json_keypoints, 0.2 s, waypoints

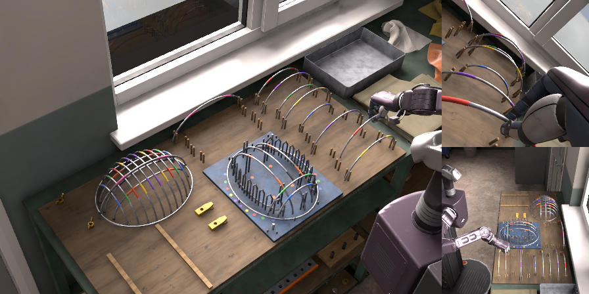R 492 -212 167, 18 4 -98, 97 15 18, 0, tips 12 32 105, 14 45 106, 6 37 56, -9 35 50, -18 34 46. Base. Camera -387 679 1269, 62 -29 -73, -40 -92 3
{"arm": {"points": [470.5, -217.1, 284.8, 482.2, -213.9, 165.0, 501.6, -210.9, 168.7], "thumb": [12.2, 32.3, 104.9], "index": [13.6, 45.3, 105.9], "middle": [5.6, 37.2, 56.0], "ring": [-8.7, 34.6, 50.0], "little": [-18.0, 33.8, 45.5]}, "base": [0.0, 0.0, 0.000]}

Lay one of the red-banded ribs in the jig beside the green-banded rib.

{"arm": {"points": [469.0, -208.2, 330.9, 480.8, -205.0, 211.1, 500.2, -202.0, 214.8], "thumb": [13.2, 39.7, 102.7], "index": [14.7, 38.2, 103.5], "middle": [5.6, 37.2, 55.9], "ring": [-8.8, 34.8, 49.6], "little": [-17.7, 33.7, 45.6]}, "base": [0.1, 0.1, 0.000]}
